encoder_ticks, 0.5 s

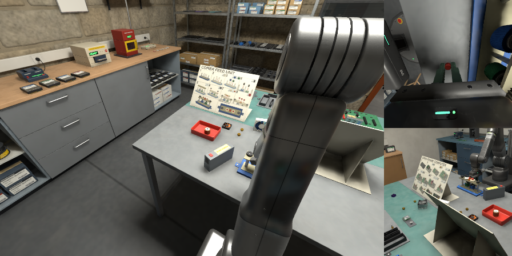R joints -9 25 120 0 35 99, 370 -14 15, 0 0 -100, 100 0 0, 15. Torso joints 419. Base. Camera -96 46 625, 67 42 -61, 53 -85 0
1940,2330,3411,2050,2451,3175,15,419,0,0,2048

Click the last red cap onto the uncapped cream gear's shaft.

1940,2267,3388,2050,2537,3176,0,419,0,0,2048
